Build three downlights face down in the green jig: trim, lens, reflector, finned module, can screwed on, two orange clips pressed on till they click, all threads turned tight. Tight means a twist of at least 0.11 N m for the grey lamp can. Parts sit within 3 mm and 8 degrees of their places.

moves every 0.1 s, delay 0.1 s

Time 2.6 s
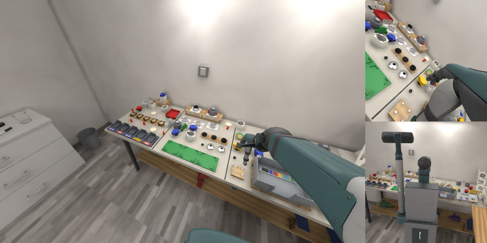C539 R574619338499600500526500596096t515488623i521606624m504606625e549539228 E516539

hold
Rm500498500
Ri498500500m500481499
Ri496500500m500456485
Ri495500500m501444462
Rm502458456
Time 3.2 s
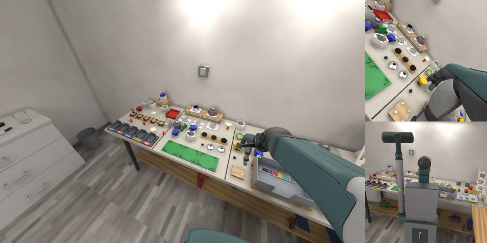C539 R574619338499600500526500596087t515488623i518605624m504574618e549539228 E516539

Ri498500500m502481468
hold
Rm501498493
Rm500500495
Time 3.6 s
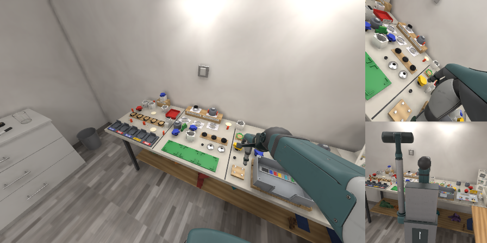C539 R574619338499600500526500596072t515488623i516605624m506544579e549539228 E516539

B500500498
B501500494
B501500487
B502500480
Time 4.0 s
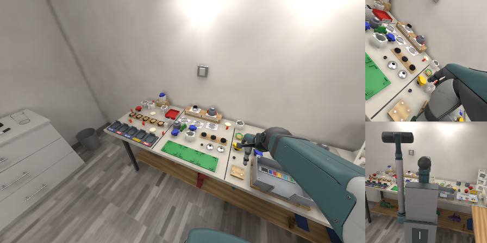C539 R574619338499600500526500596072t515488623i516605624m506544574e549539228 E516539

B502500473
R501500500 B503500467
B504500461
B505500456
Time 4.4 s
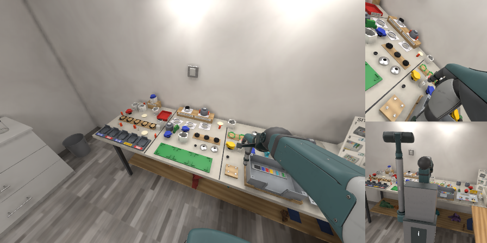C539 R574619338500600500526500596072t515488623i516605624m506544574e549539228 E516539

B505500450
B505500444
B505500438
B506500434
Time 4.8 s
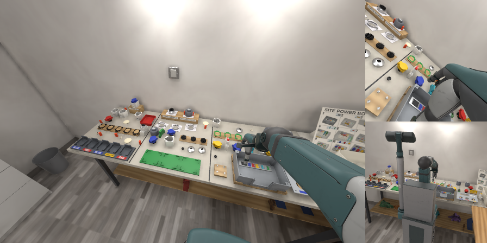C539 R574619338500600500526500596072t515488623i516605624m506544574e549539228 E516539

B507500430
R501500500 B507499426
B508499421
B508499419
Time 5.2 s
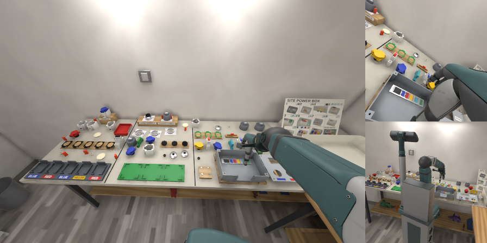C539 R575620338500600500527500596072t515488623i516605624m506544574e549539228 E516539

B508499417
B508499414
B508499412
B509499410
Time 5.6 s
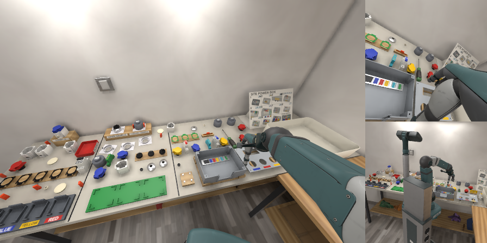C539 R575619338500600500527500596072t515488623i516605624m506544574e549539228 E516539

B509499410
R501500499 B509499409
B508499410
B508499411
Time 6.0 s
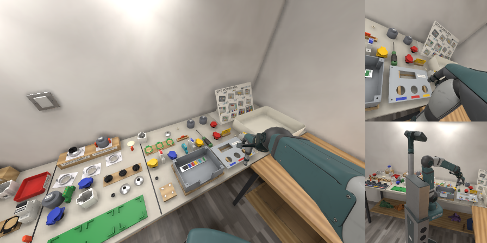C539 R575620338500600500527500596072t515488623i516605624m506544574e549539227 E516539

B508499411
B508499413
B508499416
B508499418
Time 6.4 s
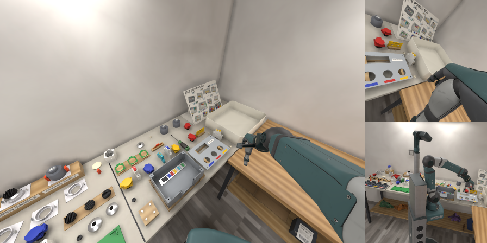C539 R575620338500600500527500596072t515488623i516605624m506544574e549539227 E516539

B507499422
R500500500 B507499425
B507499429
B507499432
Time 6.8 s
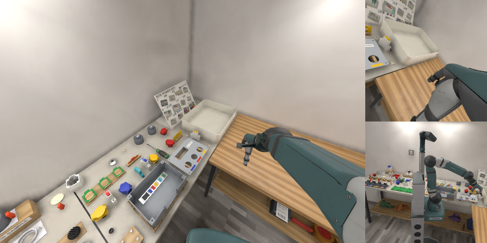C539 R575619338500600500527500596072t515488623i516605624m506544574e549539228 E516539

B506499438
B505499443
B504499448
B504499453
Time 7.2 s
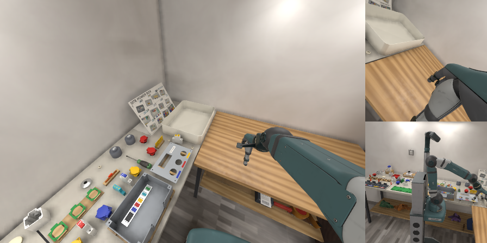C539 R574620338500600500527500596072t515488623i516605624m506544574e549539228 E516539

R500500500 B504499459
B503499466
B502499472
B502499478
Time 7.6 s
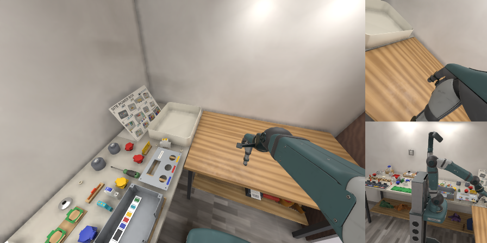C539 R574620338500600500526500596072t515488623i516605624m506544574e549539228 E516539

R500499500 B501499484
R499500501 B501499492
B498499497
B493499499
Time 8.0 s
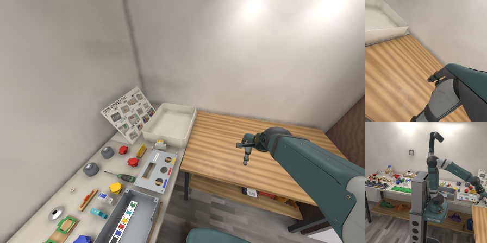C539 R574619338499600500526500596072t515488623i516605624m506544574e549539228 E516539

B483499500
R500499498 B473499498
B464500494
B456500491
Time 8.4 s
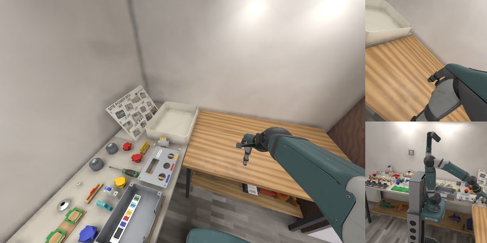C539 R574620338499600500526500596072t515488623i516605624m506544574e550539230 E516539

B448500493
B441501494
B436501494
B432501495
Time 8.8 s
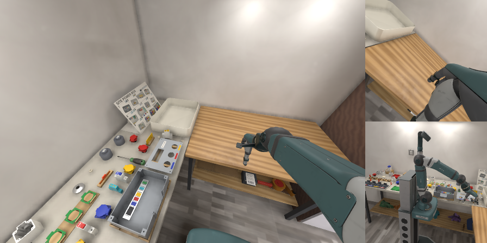C539 R574619338499600500526500596072t515488623i516605624m506544574e550539231 E516539

B428501497
B426501496
B426501497
B427501498
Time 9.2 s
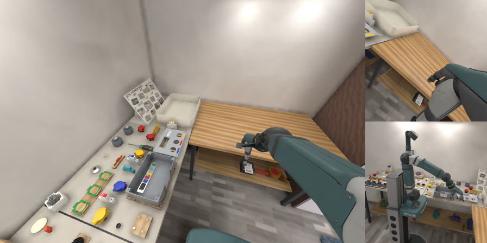C539 R574620338499600500526500596072t515488623i516605624m506544574e550539232 E516539

B429501499
B432501500
B437501501
B443501501
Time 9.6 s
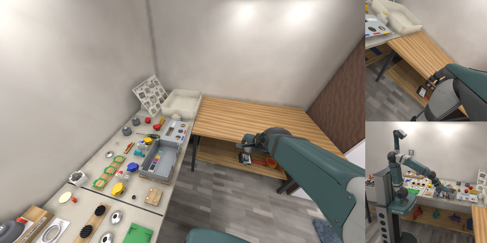C539 R574619338499600500526500596072t515488623i516605624m506544574e550539231 E516539

B449501501
B457501502
B466501502
B475501503
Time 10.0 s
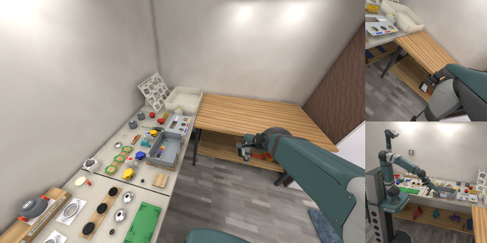C539 R574619338499600500526500596072t515488623i516605624m506544574e550539230 E516539

B484501502
hold
hold
hold
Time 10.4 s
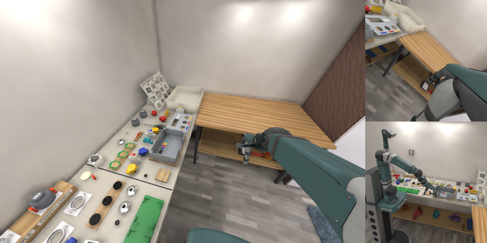C539 R574619338499600500526500596072t515488623i516605624m506544574e549539228 E516539

hold
hold
hold
B500500500
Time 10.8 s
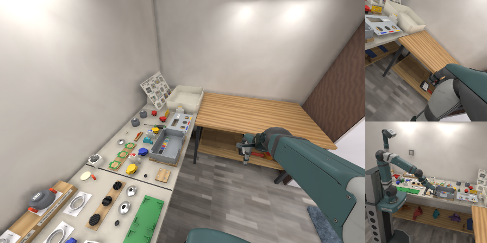C539 R574619338499600500526500596072t515488623i516605624m506544574e549539228 E516539

E509502
E531509
E564518
E599527
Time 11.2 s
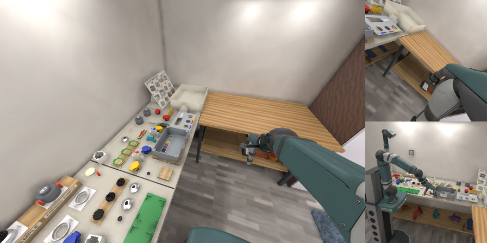C540 R581619334499600500532500595072t515488623i516605624m506544574e549539225 E520540

E627534
E643539
E645539
E633536
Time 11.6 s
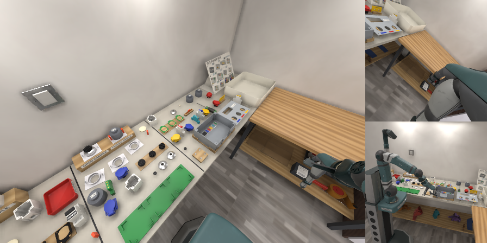C548 R623616284500600500574500567072t515488623i516605624m506544574e543535205 E549548

E609530
E574520
hold
hold
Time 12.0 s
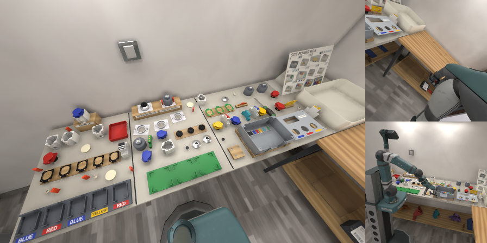C555 R635613229500600501596500529072t515488623i516605624m506544574e529533191 E574554

hold
hold
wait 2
R500500502t500501500i500499500
R501501514500496500500t500512501i499489501
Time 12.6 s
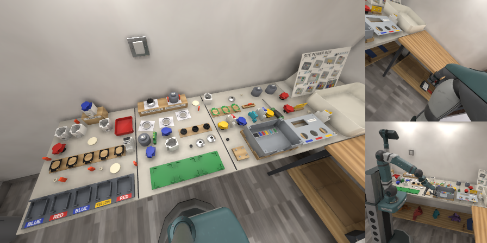C556 R635613224500600501597500526071t515488623i516605624m506544574e528533191 E576555

R502502528500493500500t500512501i499489501
R501503543500489500500t500515501i500486501
R497503553501487500500t500514501i500486501m500500499
R487503557501485500500t500505500i500495500m500499500
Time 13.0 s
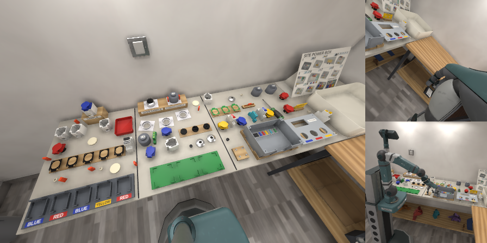C556 R635614239500600501592500539047t515504625i515589626m506544574e534532191 E576555

R477504555501484501500t501516500i501485500m500500499
R468503552501484500500t500498500i500503500m500500501
R464503550501484500500
R461503549501484501500
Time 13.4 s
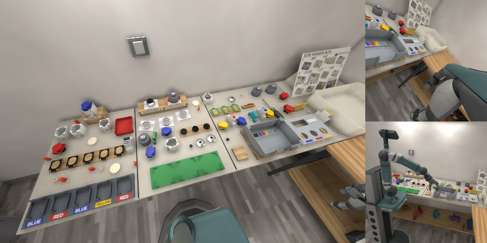C556 R626615257499600501583500556037t516511625i515583626m506544574e537531191 E576555

R458503547501485501500
R455503544501485501500
R452503541501484501500
R450503538501484501500
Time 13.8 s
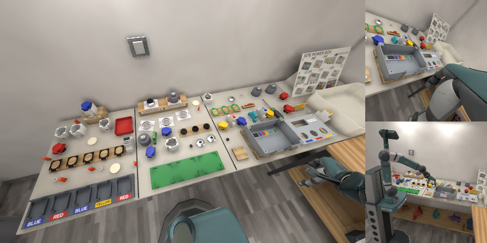C556 R610617274499600501569500572045t515506625i515588626m506544575e538531190 E576555

R449503536501484501500
R446503533501484501500
R444503530501484501500
R443503526501484501500
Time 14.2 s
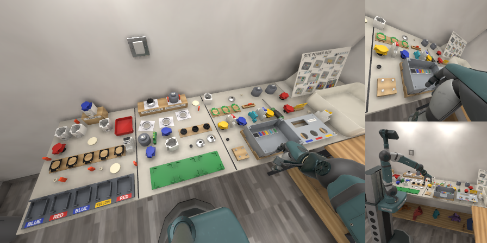C556 R591618287498600501551500586045t515506625i515588626m506544575e540531189 E576555

R442503523501485501500
R440504519501485501500
R439504516500484501500
R438503512500484501500
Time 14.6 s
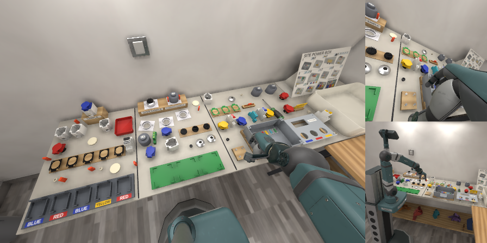C556 R569620296498600501531500595045t515506625i515588626m506544575e541531189 E576555

R438504511500485501500
R439504513501485502500
R442504518501486502500
R446504526500487501500
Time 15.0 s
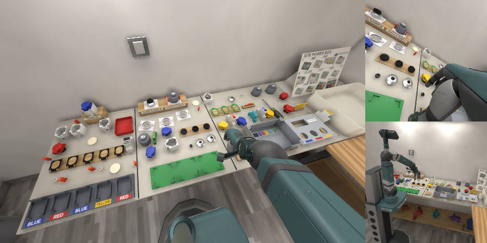C556 R546621301497600500510500599045t515506625i515588626m506544575e543531191 E576555

R449505533500489501500
R450504537500490501500
R451504537500491501500
R451504537501491501500
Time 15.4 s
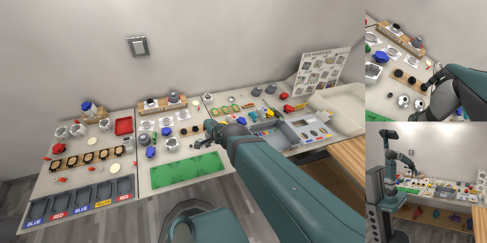C556 R524623316496600499493501600045t515506625i515588626m506544575e542532209 E576555

R452504537501492501500
R452504537501493501500
R452504537500494501500
R452504537501494501500
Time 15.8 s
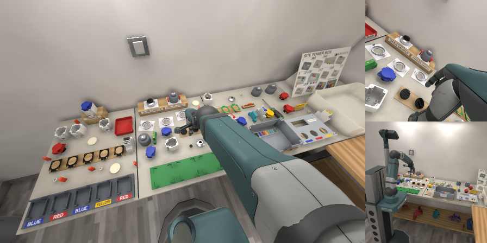C556 R508624329495600498484501599045t515506625i515588626m506544575e538535221 E576555

R453503537501494501500
R454503536501495501500
R454504537500495501500
R454504537500495501500
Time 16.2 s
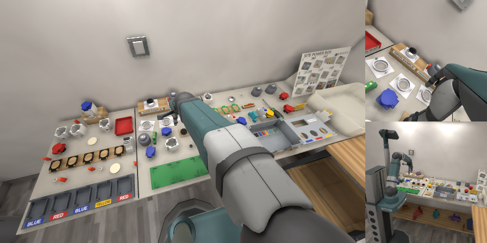C556 R489626344495600498476501597045t515506625i515588626m506544575e530543237 E576555

R456504535501496501500
R463503529501497501500
R473502521501498501500
R485501512
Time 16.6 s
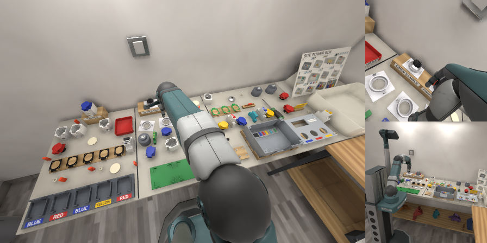C556 R473627357494600497470501595045t515506625i515588626m506544575e521555250 E576555

R494500504
R499499500
hold
hold
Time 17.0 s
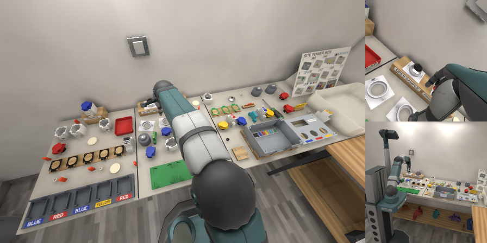C556 R470628359494600498470500595045t515506625i515588626m506544575e519559253 E576555

hold
R500502500
R500509500e500509500
R500517500e500518500
R500521500e500523499
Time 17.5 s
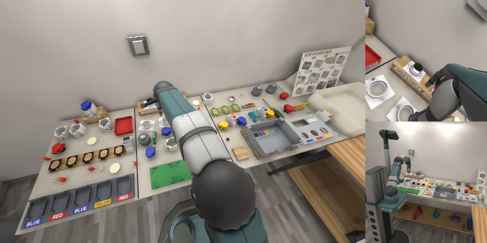C556 R470628359494600498470500595045t515506625i515588626m506544575e519558253 E576555

R500517500e500519499
R500511499e500512500
hold
hold
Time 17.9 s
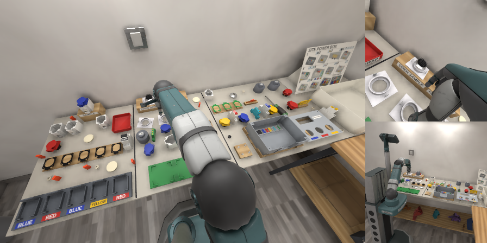C556 R470627359494600498470500595045t515506625i515588626m506544575e519558253 E576555

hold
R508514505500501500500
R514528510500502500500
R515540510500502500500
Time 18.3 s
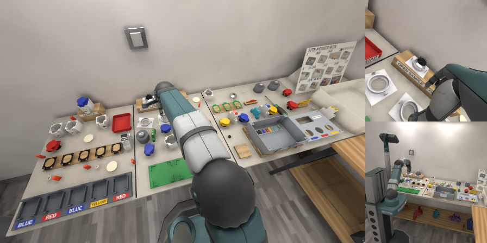C556 R472631360494600498471500596045t515506625i515588626m506544575e519559254 E576555

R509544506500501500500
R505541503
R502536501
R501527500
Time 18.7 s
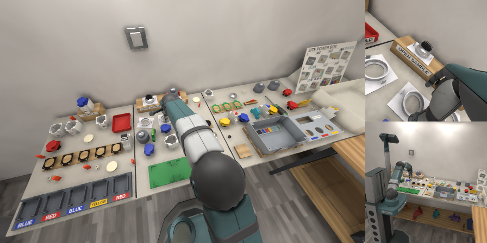C556 R475648362494600498472500596045t515506625i515588626m506544575e519565258 E576555

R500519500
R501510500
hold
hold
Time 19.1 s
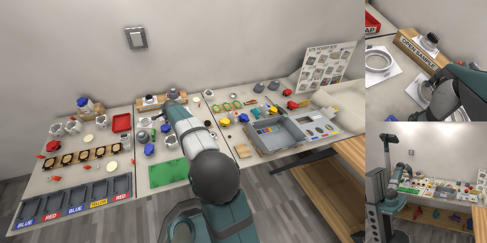C556 R475655362494600498472500596045t515506625i515588626m506544575e519568260 E576555

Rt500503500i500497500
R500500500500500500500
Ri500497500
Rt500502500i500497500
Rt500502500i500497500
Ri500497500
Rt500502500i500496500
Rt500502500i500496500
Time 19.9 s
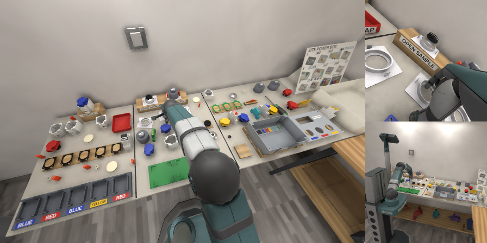C556 R475655362494600498472500596038t515510625i515582626m506544575e519568261 E576555

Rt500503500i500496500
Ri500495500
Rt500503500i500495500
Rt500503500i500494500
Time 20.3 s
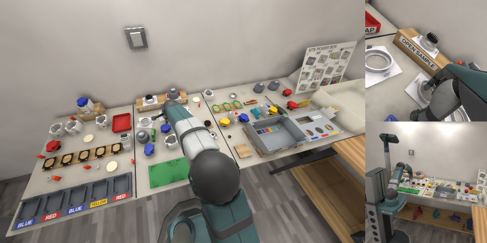C556 R475655362494600498472500596033t515513625i515577626m506544575e519568261 E576555

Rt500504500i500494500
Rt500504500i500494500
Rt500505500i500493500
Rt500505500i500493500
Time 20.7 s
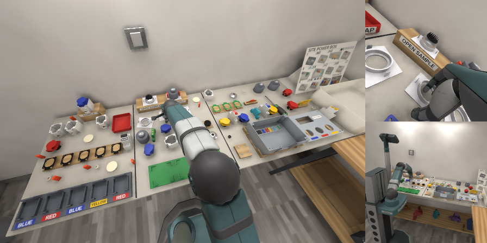C556 R475655362494600498472500596025t515517625i515570626m506544575e519568261 E576555

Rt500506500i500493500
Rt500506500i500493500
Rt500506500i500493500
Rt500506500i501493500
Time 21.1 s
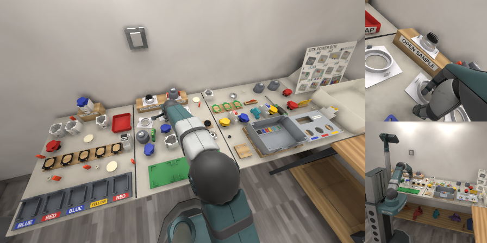C556 R475655362494600498472500596014t515523625i515562626m506544575e519568261 E576555

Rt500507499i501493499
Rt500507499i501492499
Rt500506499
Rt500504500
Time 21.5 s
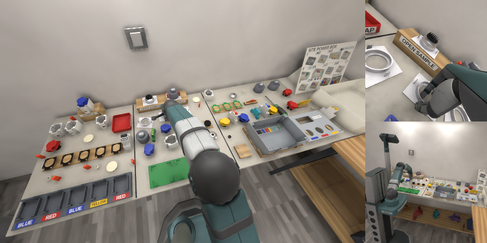C556 R475655362494600498472500596003t515531624i516553626m506544575e519568261 E576555

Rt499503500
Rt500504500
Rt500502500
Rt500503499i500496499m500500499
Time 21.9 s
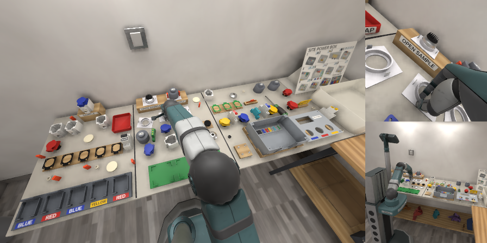C556 R475655362494600498472500596000t515534624i517552625m506544575e519568261 E576555

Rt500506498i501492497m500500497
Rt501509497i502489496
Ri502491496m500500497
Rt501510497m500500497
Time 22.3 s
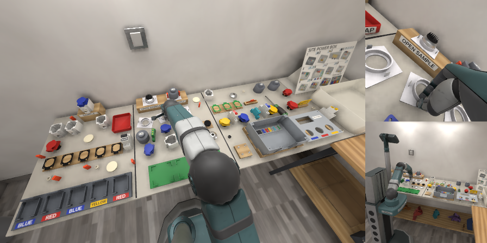C556 R475655362494600498472500596000t515536624i517549625m506544572e519568261 E576555

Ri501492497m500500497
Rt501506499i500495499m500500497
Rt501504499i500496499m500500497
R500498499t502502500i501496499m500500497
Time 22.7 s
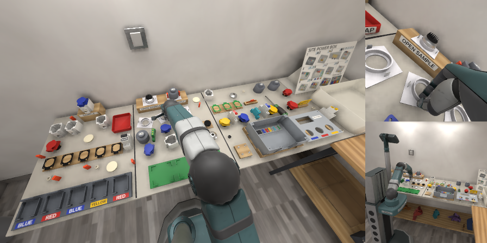C556 R475654362494600498472500596000t514536624i517550625m506544569e519568261 E576555

R500487499t502503499
R500473500i500498499
R499458503t500501500i500499500m500500501
R497454506t499499500i499502501
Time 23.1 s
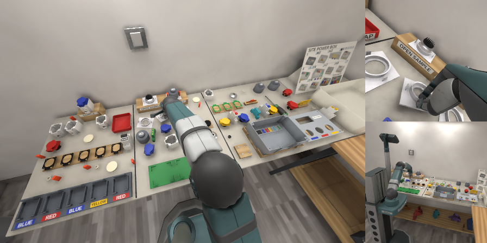C556 R475645363494600498472500596000t515536624i517546624m506544566e519565259 E576555

R495461512t500494500i499508502m500500502
R494475514t500483500i498523501m500500504
R496489510t500472500i498533500m500500505
R498496504t500472500i499533499m500500505
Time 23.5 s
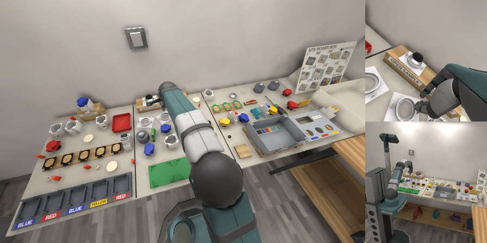C556 R473634367494600498472500596011t515526624i516560626m506544570e519566259 E576555

Rt500484500m500500502
R500500500i500510500m500500502
hold
hold
